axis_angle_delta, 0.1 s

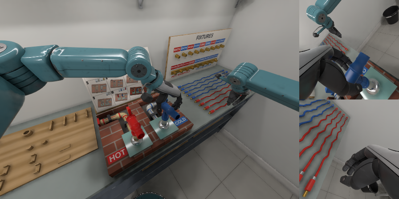R 540 -447 122, 0 0 -100, 28 -96 0, 11, tips 16 34 124, 24 60 125, 7 60 125. L 433 -74 200, 0 0 -100, -28 96 0, 49, tips 15 -15 124, 24 -79 125, 7 -78 125. Base. Head 0 43. Camera 155 0 507, 73 0 -68, 0 -100 0

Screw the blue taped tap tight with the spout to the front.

right position: 0.0 0.0 0.0; thumb: 0.0 0.0 0.0; index: 0.0 0.0 0.0; middle: 0.0 -0.1 0.0
left position: 0.0 0.0 1.3; rotation: 0.00 0.00 1.00 1.0; gripper: 4.8; thumb: 0.0 0.1 0.0; index: 0.0 0.0 0.0; middle: 0.0 0.0 0.0
base: 0.0 0.0 0.0
